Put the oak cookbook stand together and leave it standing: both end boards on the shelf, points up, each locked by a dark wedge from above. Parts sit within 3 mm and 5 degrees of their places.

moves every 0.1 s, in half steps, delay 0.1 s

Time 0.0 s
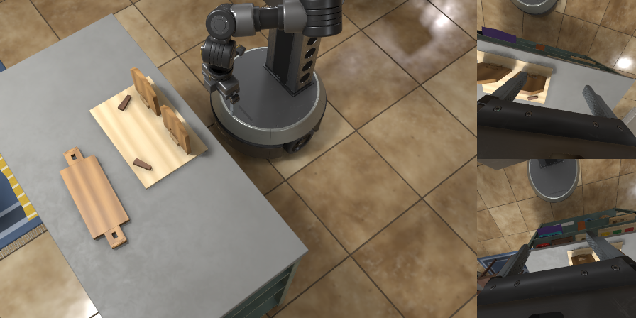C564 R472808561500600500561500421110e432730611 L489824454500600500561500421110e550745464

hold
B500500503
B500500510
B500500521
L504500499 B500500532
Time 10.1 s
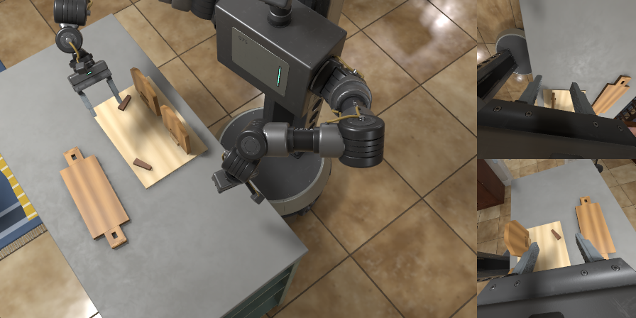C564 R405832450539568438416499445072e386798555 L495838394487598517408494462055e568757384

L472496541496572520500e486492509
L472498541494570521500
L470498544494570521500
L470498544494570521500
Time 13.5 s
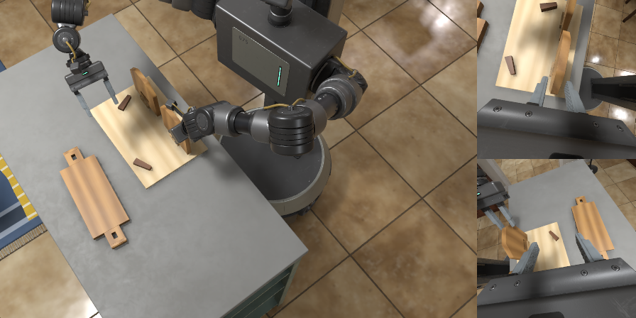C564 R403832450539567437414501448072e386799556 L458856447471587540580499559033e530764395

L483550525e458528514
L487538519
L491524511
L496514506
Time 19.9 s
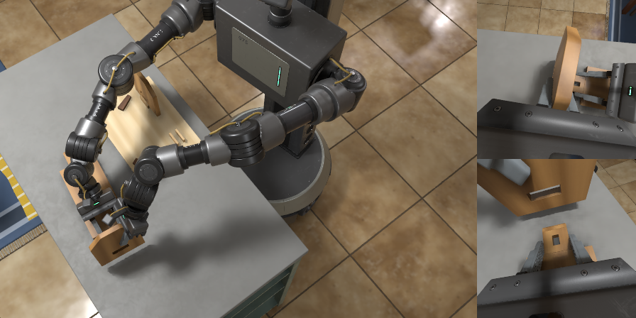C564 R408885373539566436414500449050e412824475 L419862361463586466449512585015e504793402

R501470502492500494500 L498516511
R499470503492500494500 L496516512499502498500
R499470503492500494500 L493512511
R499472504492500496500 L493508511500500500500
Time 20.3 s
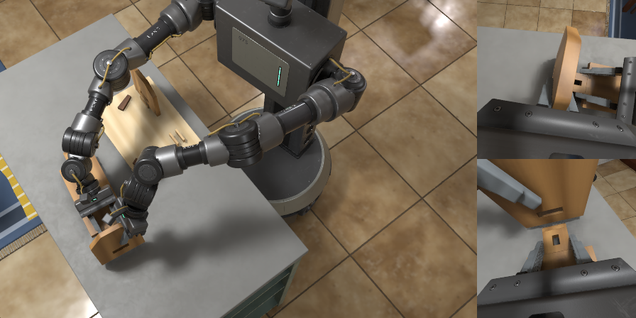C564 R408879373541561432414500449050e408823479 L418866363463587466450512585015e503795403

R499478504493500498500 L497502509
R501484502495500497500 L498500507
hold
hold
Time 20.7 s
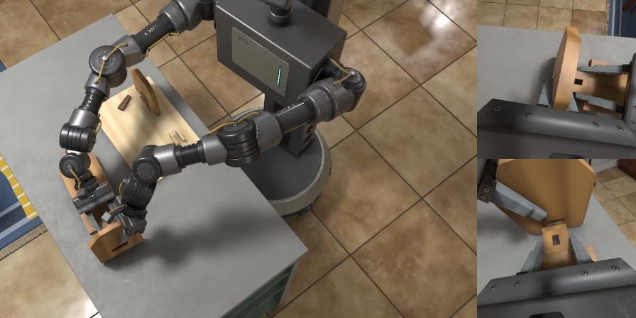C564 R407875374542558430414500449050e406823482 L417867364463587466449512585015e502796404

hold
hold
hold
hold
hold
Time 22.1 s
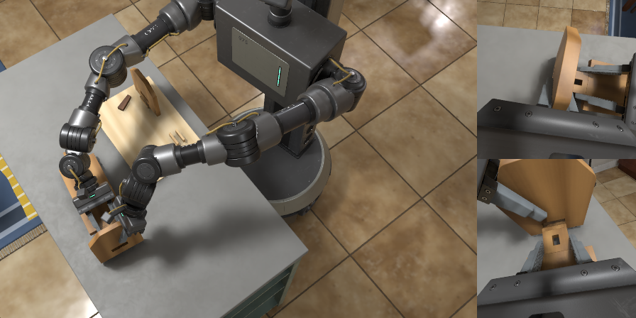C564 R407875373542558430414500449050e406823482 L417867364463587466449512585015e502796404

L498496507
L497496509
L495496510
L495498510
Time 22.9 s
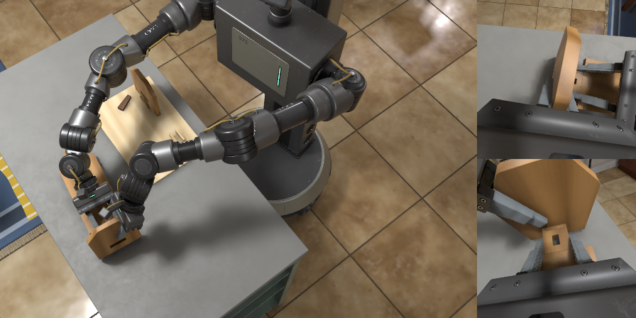C564 R407875373542558430414500449050e406823482 L415867367463587466449512585015e500797406

L495498510
L495498510
L494498513
L494498513
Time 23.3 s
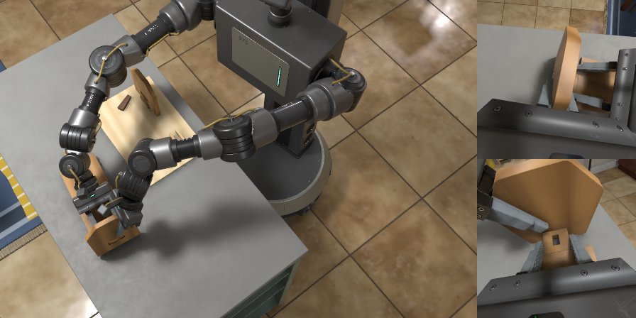C564 R407875374542557430414500449050e405823482 L414867370463587466449512585015e499797408

L496498512
L495498510
L495498510
L496498508
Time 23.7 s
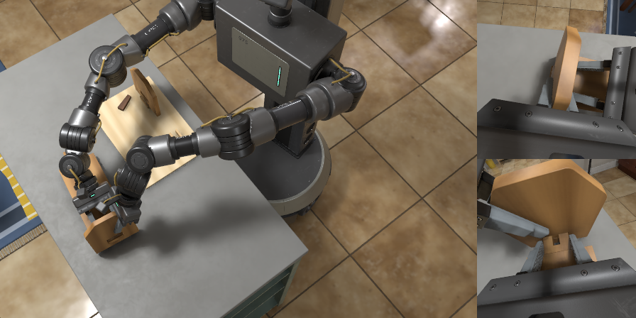C564 R407875374542557430414500449050e405823482 L412867372463587466449512585015e498798409

R500500500500500500520 L498498507
hold
hold
hold
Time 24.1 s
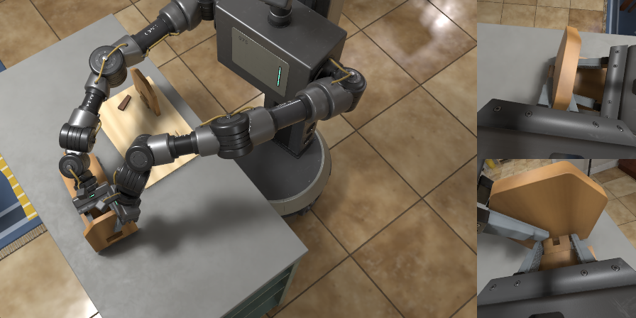C564 R407875373542558430414500449064e406823482 L412868373463587466449512585015e497798410

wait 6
R503498501
hold
R501498502
R501498502
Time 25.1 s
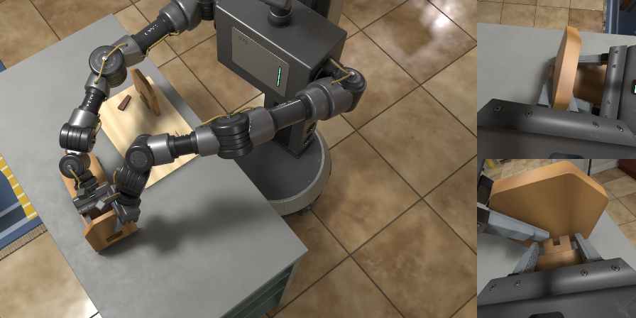C564 R407875374542557430414500449070e405823482 L412867373463587466449512585015e497798410

hold
hold
R496490508
R491480518500500500486
R485466530502502499500 L500496500501500502500
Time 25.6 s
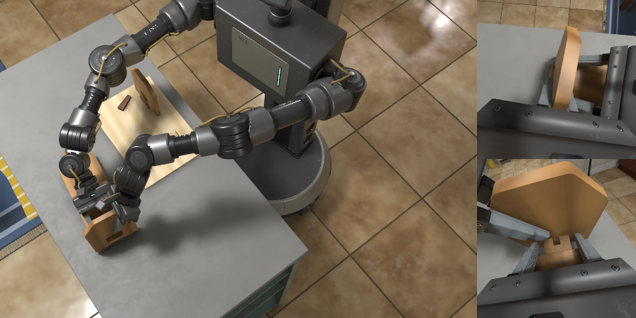C564 R407875374542558430414500449070e405823483 L412868373463587466449512585015e497798410

R481458542505506496500
R484452554518514492500 L502496499506500504500
R491450560529524486500 L504498499511500509500
R500450563540534480500 L505496496516500511500
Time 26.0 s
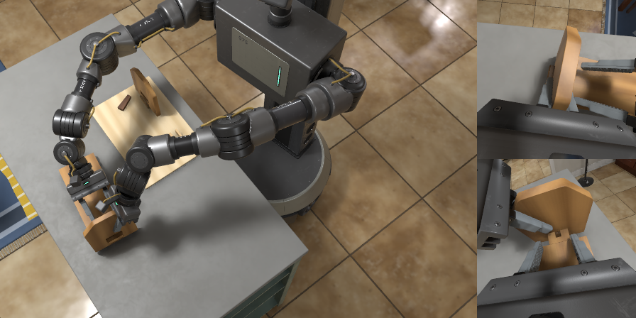C564 R404867382540560431412506454056e398817491 L412868372462587467449510586015e498798409

R510456566549542477500 L506494494519500513500
R517458570551548476500 L503488497519500513500
R522460573552552478500 L507484496516498511500
R525464574549556481500 L515482495511496509500
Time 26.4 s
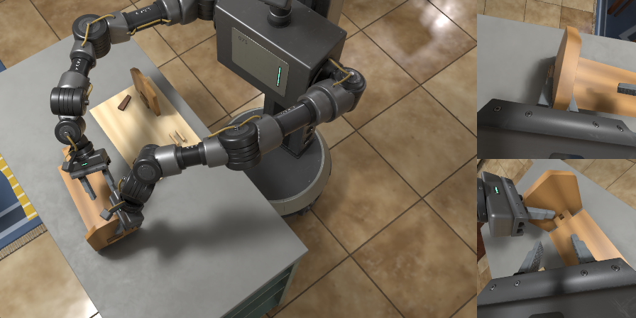C564 R405858396532575442405529486056e395806498 L413867371457587477449497586015e503797402

R527466573548558486500 L526480489506494506500
R529468575547560488500e512438504 L538482487503492503500
R531468574543560490500e518422504 L548484486503490503500
R534470575540562493500e524412509 L553488482504488505500
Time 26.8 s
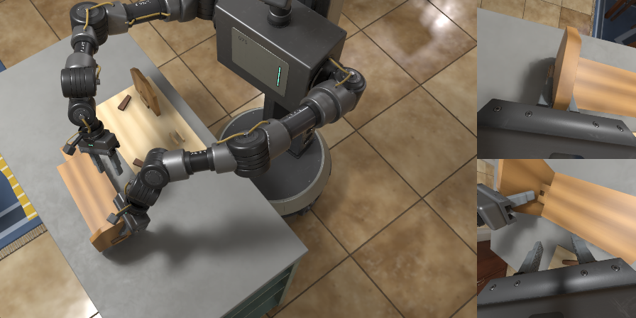C564 R410851411520588458414537536056e396796501 L417865369456587478445493583015e509794396

R534472577539564497500e532412506 L553490482506488504500
R534474577538568500500e539410504 L553492482505486503500
R534476577537568502500e545412502 L553492482503486503500
R535478579534568506500e551414500 L553492482503488503500
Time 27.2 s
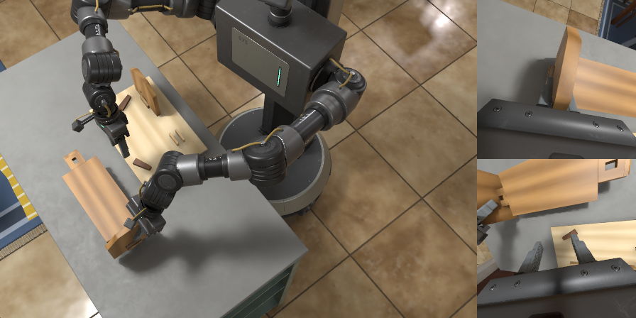C564 R416845426508597476442524578056e401778503 L428863365457587475438492578015e518791388

R536478581530570509500e555416500 L554492484503488503500
R538482580528570514500e563418500 L554492484503488503500
R536484581527570516500e569422498 L553492482503488503500
R534488581525570519500e575426496 L553490482503488503500
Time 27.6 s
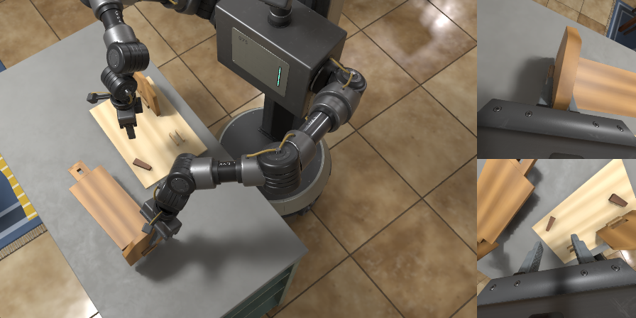C564 R423841442495600496486503599056e411761504 L439863361460587470431492572015e527789382

R534490581522570522500e576434493 L553490482501486504500
R533496584520570527500e566450488 L550492485501488504500
R530502583517568530500e561462486 L546494487503490503500
R526510582515566533500e550476479 L534494489504492505500
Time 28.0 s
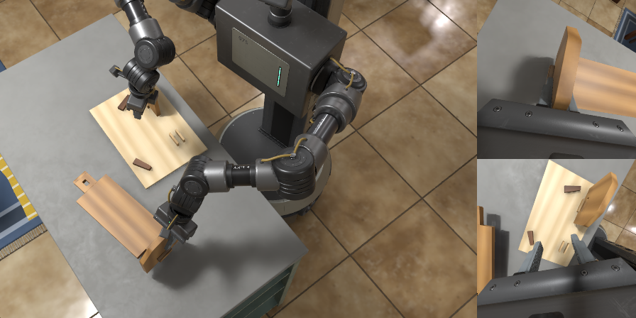C564 R430839459483597517536490593056e425748504 L450862357463587467424493565015e535787378

R521518580514562535500e535494471 L523494492502494506500
R513528570510552530500e515510470
R505536558508540525500
R498532539505524515500
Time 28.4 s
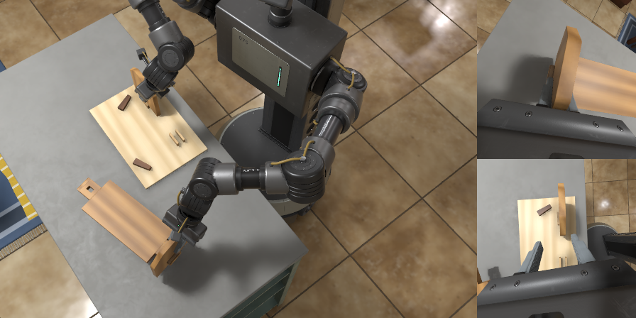C564 R434843474472589535573496569056e432746499 L456862355464587465422492561015e540786376

R497524522502510506500 L499496503502500506500
R499512511
hold
R501500502500500500500 L501494502
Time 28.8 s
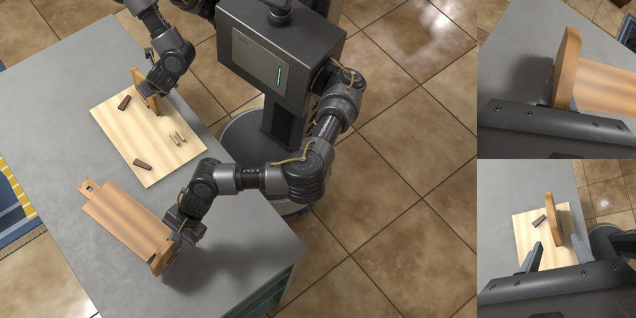C564 R434848480470587540580500560056e431749496 L456862355464587466422492561015e540787376

hold
hold
R502498499
hold
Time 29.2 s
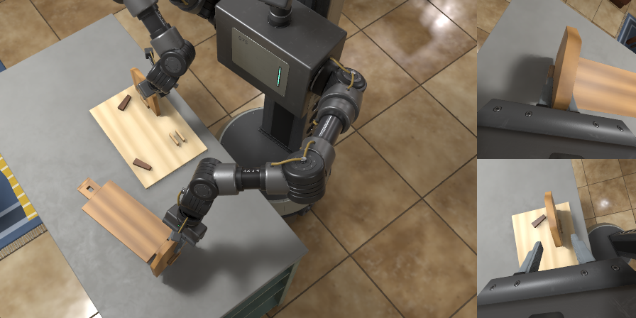C564 R434848480470587540580500560056e431749496 L456862355464587466422491562015e540787376

L499494503
hold
L499494503
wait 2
R497508505500500500478
R493520511
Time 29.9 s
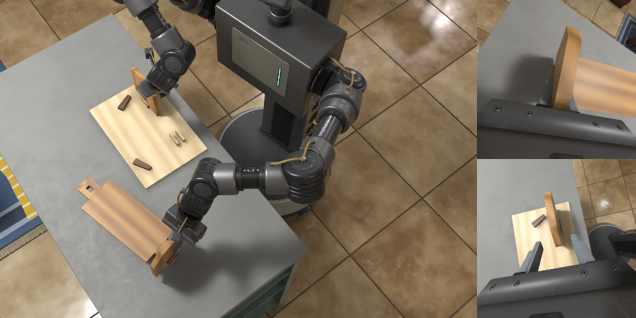C564 R434848480470587540580500560056e431749496 L455861355464587466422491562015e540786376

R487538519500502500500
R481552525
R479560530
R480562530
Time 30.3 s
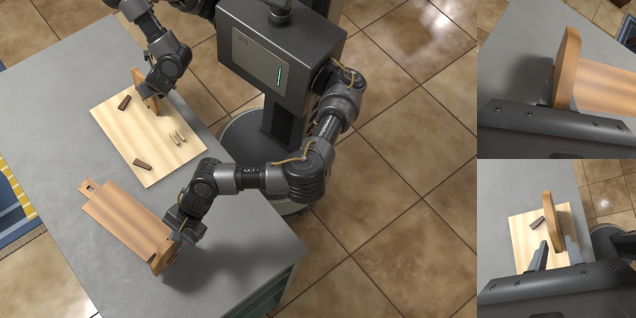C564 R431855483470587540580500559034e426754495 L456861355464587466422491562015e540786376

R483552525e475534487
R487540519
R492524513
R497514509
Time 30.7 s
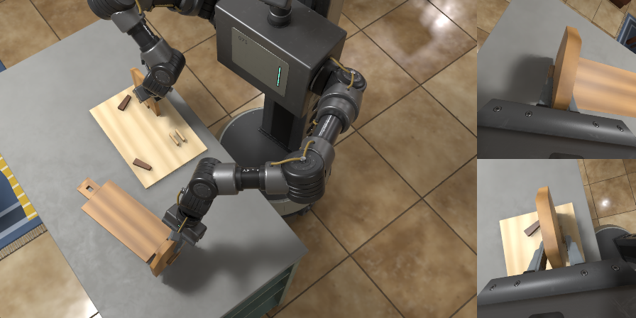C564 R427866488470587541581500559034e420761492 L455861355464587466422492562015e540786376

hold
R501502502
hold
R500500500500500500466 L501494502
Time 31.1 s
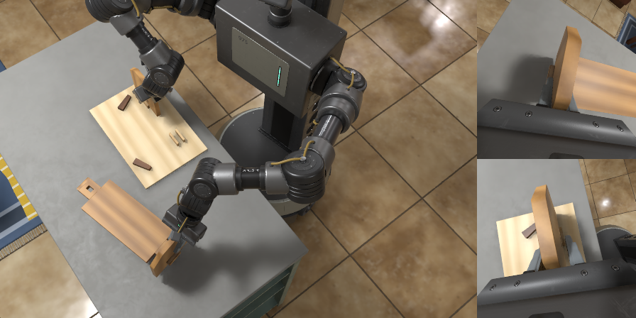C564 R427869489470587540580500559034e418763492 L455862355464587466422491562015e540786376

R501498502
R501498502
hold
hold
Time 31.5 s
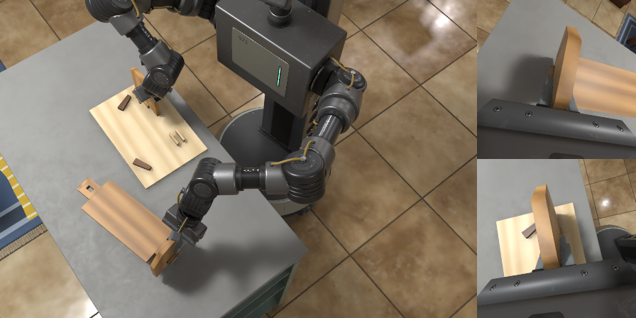C564 R427869489471587540580500559015e418763492 L455861355464587466422491562015e540786376

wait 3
R501488502
R500474500
R497454497500496500500
R492440490501490502500
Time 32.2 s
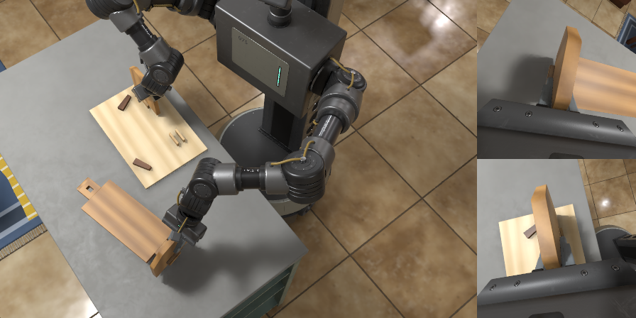C564 R426865489471587540580499560015e419761494 L455861355464587466422492562015e540786376

R476436472501474502500
R456442451501458502500
R435456431500442500500e518476515 L501496502504500505500
R419472417500434500500e506490511
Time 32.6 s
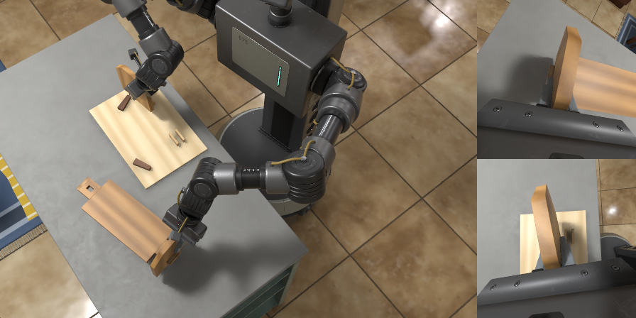C564 R420853481462587533565499576015e423753499 L456861355464587466422491562015e540786376

R412486409501428502500e492504507
R414498407499426503500e479514505
R415506404499426503500e469522508
R419510403498426501500
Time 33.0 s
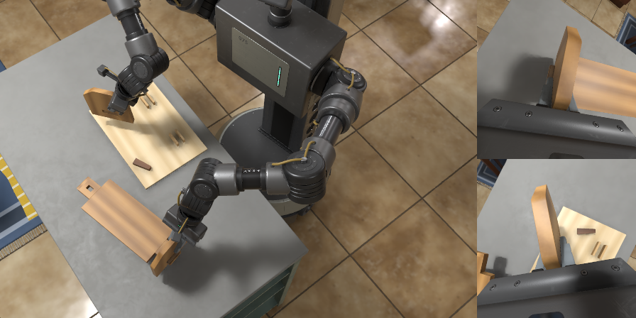C564 R402851463451587511519499598015e421753501 L456861355463587466422491561015e540787376

R424514401498426501500e439552519
R428516398498426501500e423574522
R435522395498426501500e422590520
R443524395498428501500e435590513
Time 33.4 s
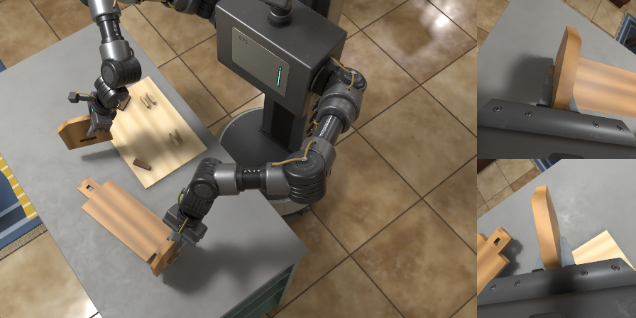C564 R386855442453587485467498594015e410764504 L456861355463587466422491562015e540786376

R459520396498432501500e459572497
R477516400498438501500
R501514415496452501500
R518510435496470501500
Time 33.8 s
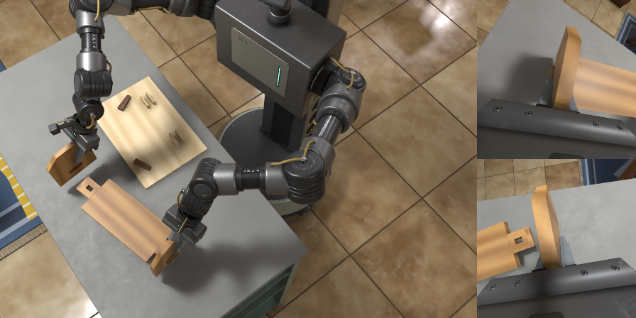C564 R378859421465588466428499570015e401778504 L455861355463587466422491562015e540786376

R523506461498486501500
R518502479
R510500492
R504498499498500501500
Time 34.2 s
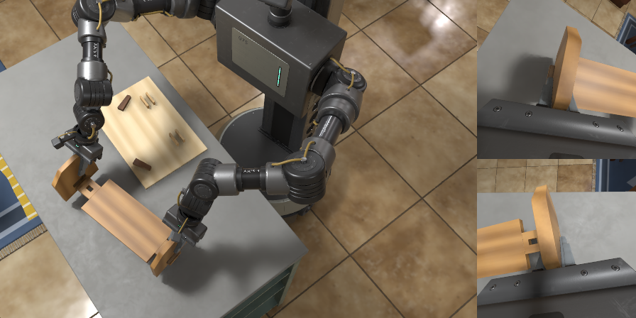C564 R382861413468587462422499563015e402781498 L456862355463587466422491561015e540787376

R503498501
hold
hold
hold
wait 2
